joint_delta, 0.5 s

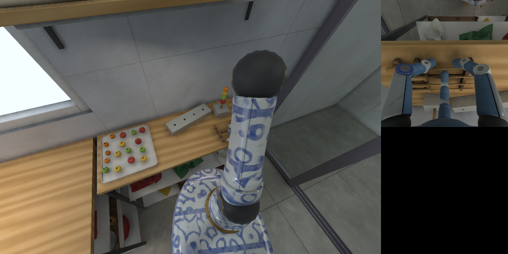R joints -3 27 -33 130 50 30 -146, 413 -133 23, 17 8 -98, 24 96 12, 30, tips 0 -29 147, 23 13 147, -12 7 147. Torso joints 483. Base. Camera 12 144 698, 58 -6 -81, -10 -99 0

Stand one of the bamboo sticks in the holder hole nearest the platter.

R500500500500500500500487t500507500i494497500m506496499 B500500500
